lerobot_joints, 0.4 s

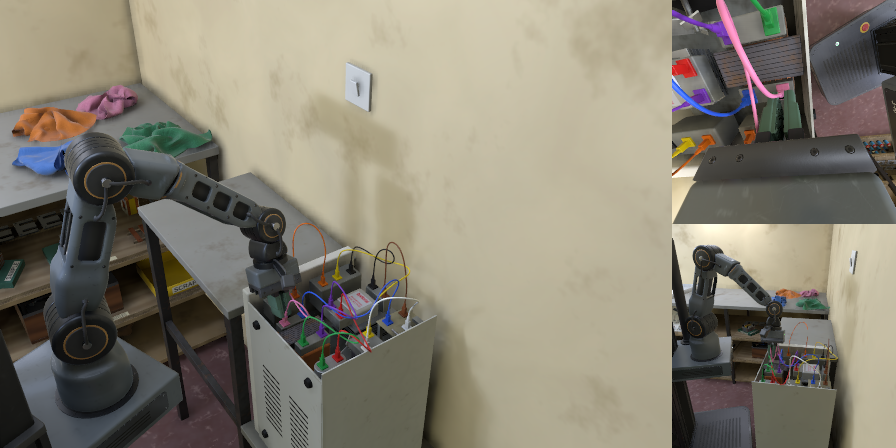R joints 27 10 121 -24 50 99, 368 -223 77, -11 -29 -95, -94 34 0, 5. Torso joints 443. Camera -424 -899 968, 69 47 -55, 57 -82 1
{"j1.pos": 27.0, "j2.pos": 10.1, "j3.pos": 120.8, "j4.pos": -23.8, "j5.pos": 49.6, "j6.pos": 98.6, "grip.pos": 6, "t1.pos": 443.4}

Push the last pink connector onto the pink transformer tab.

{"j1.pos": 26.4, "j2.pos": 10.2, "j3.pos": 120.9, "j4.pos": -23.8, "j5.pos": 49.6, "j6.pos": 99.2, "grip.pos": 7, "t1.pos": 443.3}
